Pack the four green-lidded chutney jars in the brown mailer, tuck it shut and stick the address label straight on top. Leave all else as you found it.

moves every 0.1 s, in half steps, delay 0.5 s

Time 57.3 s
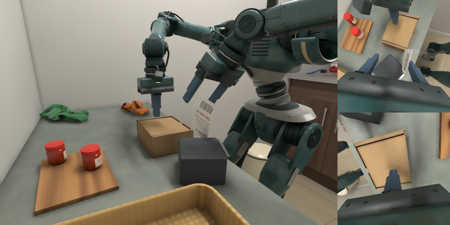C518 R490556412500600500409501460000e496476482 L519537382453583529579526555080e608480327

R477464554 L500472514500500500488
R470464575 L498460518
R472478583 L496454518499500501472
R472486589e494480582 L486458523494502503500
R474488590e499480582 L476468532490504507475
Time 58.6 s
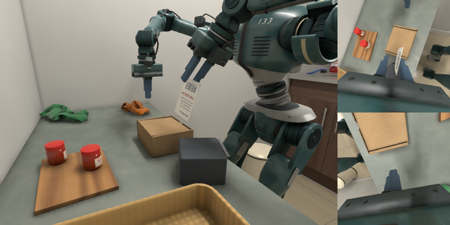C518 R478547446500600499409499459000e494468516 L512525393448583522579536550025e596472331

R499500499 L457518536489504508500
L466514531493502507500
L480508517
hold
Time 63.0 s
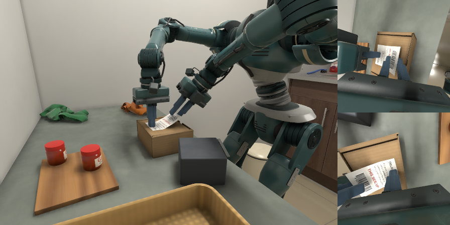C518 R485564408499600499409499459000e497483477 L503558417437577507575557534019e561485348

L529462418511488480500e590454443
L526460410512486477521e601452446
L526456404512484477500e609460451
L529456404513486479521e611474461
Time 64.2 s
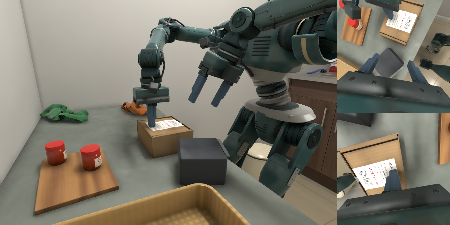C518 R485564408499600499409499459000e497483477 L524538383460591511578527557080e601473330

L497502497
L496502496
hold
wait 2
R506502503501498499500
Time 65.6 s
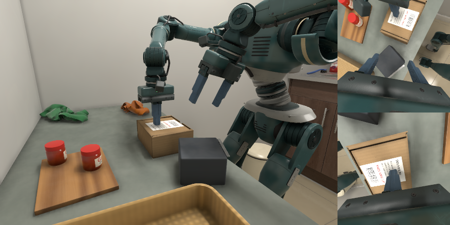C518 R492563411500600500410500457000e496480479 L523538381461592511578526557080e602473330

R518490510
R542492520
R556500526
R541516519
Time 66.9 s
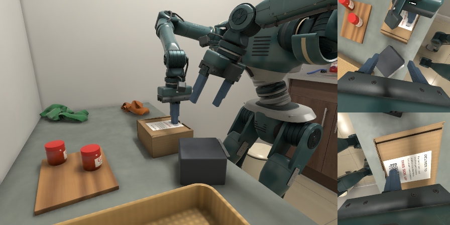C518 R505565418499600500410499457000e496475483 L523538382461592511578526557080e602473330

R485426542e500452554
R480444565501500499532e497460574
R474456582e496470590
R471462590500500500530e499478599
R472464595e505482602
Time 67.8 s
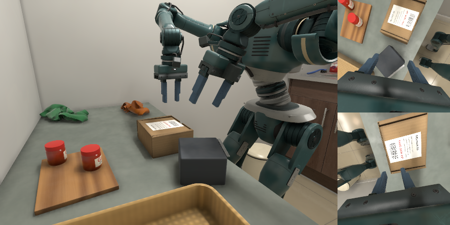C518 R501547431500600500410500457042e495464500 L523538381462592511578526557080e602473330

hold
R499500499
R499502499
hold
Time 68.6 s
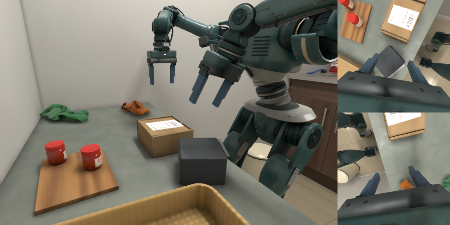C518 R493536458500600500410500457079e499461530 L523538381461592511578526557080e602473330

hold
hold
hold
hold
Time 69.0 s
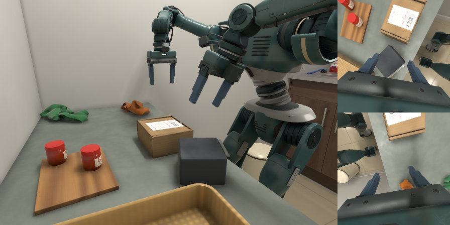C518 R493536458500600500410500457079e499461530 L523538381462592511578526557080e602473330

hold
hold
hold
hold
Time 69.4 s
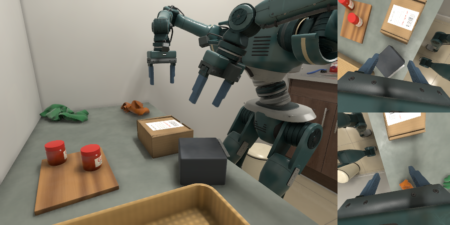C518 R493536458500600500410500457079e499461530 L523538381461592511578526557080e602473330

done
